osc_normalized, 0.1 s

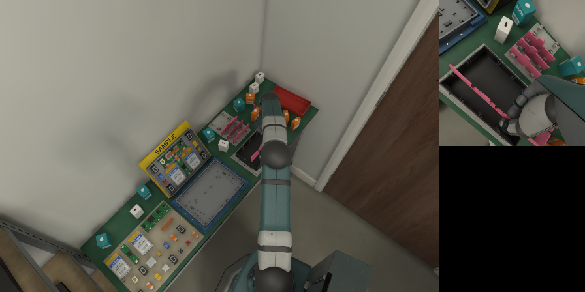R 287 -575 899, -58 12 -81, 78 -21 -59, 0, tips 17 41 123, 19 51 108, 6 43 71. Base. Camera 104 144 2134, 26 -41 -87, -89 -45 -5

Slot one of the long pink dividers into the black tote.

[0.000, 0.004, -0.019, 0.000, 0.000, 0.000, 1.00, 0.000, 0.000, 0.000, 0.000, 0.000, 0.000, 0.000, 0.000, 0.000, 0.000, 0.000, 0.000]
